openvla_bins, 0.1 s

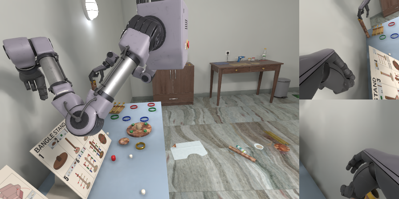R -414 -141 1289, -17 95 25, -92 -7 -38, 40, tips 15 22 124, 23 77 125, 5 77 124, -11 40 65, -27 37 58. L -448 -13 703, 7 93 36, 48 28 -83, 0, tips 13 -39 124, 20 -48 125, 5 -49 125, -12 -41 61, -27 -39 55. Base. Camera 1380, -7 -93 -36

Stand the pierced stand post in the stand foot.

127 123 133 136 117 124 146 128 128 128 128 127 128 128 128 128 128 128 128 128 127 128 128 128 128 128 128 128 0 128 128 128 128 128 128 128 128 128 128 128 128 128 128 128 128 128 128
